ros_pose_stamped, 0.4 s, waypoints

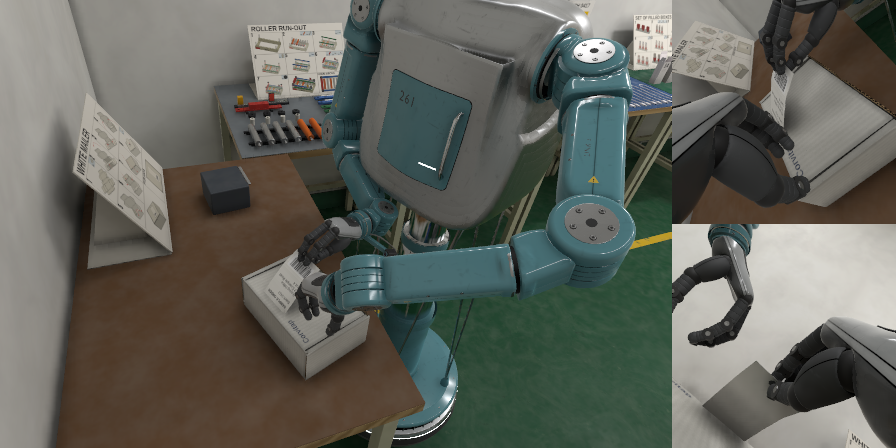R 388 -5 159, 88 -2 -47, 47 7 88, 0, tips 15 42 124, 20 53 125, 3 52 126. L 454 122 145, -1 0 -100, 2 100 0, 34, tips 15 -22 124, 21 -71 125, 5 -72 125. Base. Camera 789 501 766, -53 -58 -62, -77 64 7
right_pose: {position: {x: 0.3884, y: -0.0051, z: 0.1586}, orientation: {x: 0.588, y: 0.624, z: 0.344, w: 0.383}}
right_gripper: {position: 0.0000}
right_thumb: {thumb_x: 0.0149, thumb_y: 0.0422, thumb_z: 0.1241}
right_index: {index_x: 0.0204, index_y: 0.0532, index_z: 0.1247}
right_middle: {middle_x: 0.0033, middle_y: 0.0524, middle_z: 0.1259}
left_pose: {position: {x: 0.4538, y: 0.1217, z: 0.1446}, orientation: {x: -0.008, y: -1.000, z: 0.001, w: 0.003}}
left_gripper: {position: 0.0337}
left_thumb: {thumb_x: 0.0153, thumb_y: -0.0225, thumb_z: 0.1242}
left_index: {index_x: 0.0207, index_y: -0.0706, index_z: 0.1252}
left_middle: {middle_x: 0.0046, middle_y: -0.0718, middle_z: 0.1252}
base: {forward: 0.0000, left: 0.0000, turn_left: 0.000}

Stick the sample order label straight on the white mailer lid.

right_pose: {position: {x: 0.3714, y: -0.0042, z: 0.1268}, orientation: {x: 0.588, y: 0.624, z: 0.344, w: 0.382}}
right_thumb: {thumb_x: 0.0136, thumb_y: 0.0534, thumb_z: 0.1200}
right_index: {index_x: 0.0201, index_y: 0.0455, index_z: 0.1217}
right_middle: {middle_x: 0.0038, middle_y: 0.0485, middle_z: 0.1242}
left_pose: {position: {x: 0.4428, y: 0.0847, z: 0.1391}, orientation: {x: -0.008, y: -1.000, z: 0.001, w: 0.003}}
left_thumb: {thumb_x: 0.0153, thumb_y: -0.0229, thumb_z: 0.1246}
left_index: {index_x: 0.0207, index_y: -0.0699, index_z: 0.1252}
left_middle: {middle_x: 0.0046, middle_y: -0.0715, middle_z: 0.1252}
base: {forward: -0.0001, left: 0.0000, turn_left: 0.000}
